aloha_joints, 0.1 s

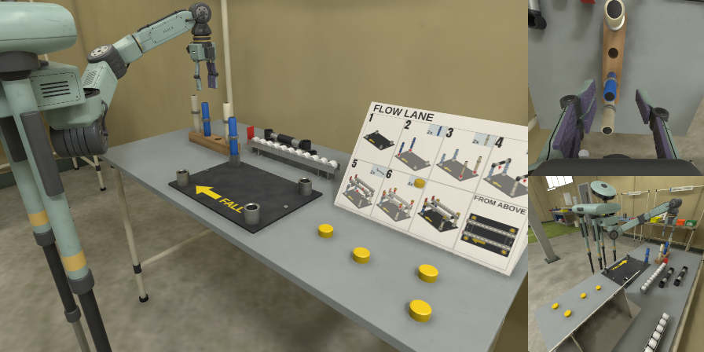R joints -57 110 73 72 -105 -112 66, 756 178 252, -1 0 -100, -100 -5 1, 54. Torso joints 603. Base. Camera -47 -928 485, 64 64 -42, 70 -71 -2
[-0.999, 1.924, 1.272, 1.250, -1.840, -1.955, 1.158, 0.45, 0.603, 0.000, 0.000, 0.000]

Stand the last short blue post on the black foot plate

[-1.002, 1.907, 1.294, 1.184, -1.795, -1.942, 1.305, 0.45, 0.603, 0.000, 0.000, 0.000]
